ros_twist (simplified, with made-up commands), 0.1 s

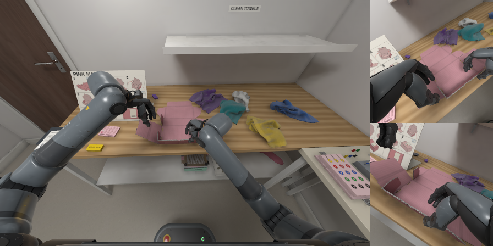R 517 -23 71, -5 34 -94, 99 15 0, 36, tips 17 20 124, 26 73 125, 6 73 125, -15 73 121. L 520 153 183, -18 -25 -95, -98 13 15, 37, tips 17 -20 124, 26 -73 125, 6 -73 124, -15 -74 121. Base. Head 0 46. Camera 131 0 564, 70 0 -72, 0 -100 0

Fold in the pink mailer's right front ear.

right_twist: {linear: {x: -0.077, y: -0.105, z: 0.129}, angular: {x: 0.18, y: 0.26, z: 0.35}}
right_gripper: {position: 0.036}
right_thumb: {thumb_x: 0.000, thumb_y: 0.000, thumb_z: 0.000}
right_index: {index_x: 0.000, index_y: 0.000, index_z: 0.000}
right_middle: {middle_x: 0.000, middle_y: 0.000, middle_z: 0.000}
right_ring: {ring_x: 0.000, ring_y: 0.000, ring_z: 0.000}
left_twist: {linear: {x: -0.009, y: -0.070, z: -0.088}, angular: {x: -0.02, y: -0.09, z: 0.06}}
left_gripper: {position: 0.037}
left_thumb: {thumb_x: 0.000, thumb_y: 0.000, thumb_z: 0.000}
left_index: {index_x: 0.000, index_y: 0.000, index_z: 0.000}
left_middle: {middle_x: 0.000, middle_y: 0.000, middle_z: 0.000}
left_ring: {ring_x: 0.000, ring_y: 0.000, ring_z: 0.000}
cmd_vel: {linear: {x: 0.000, y: 0.000}, angular: {z: 0.00}}
head: {pan: 0.00, tilt: 0.00}
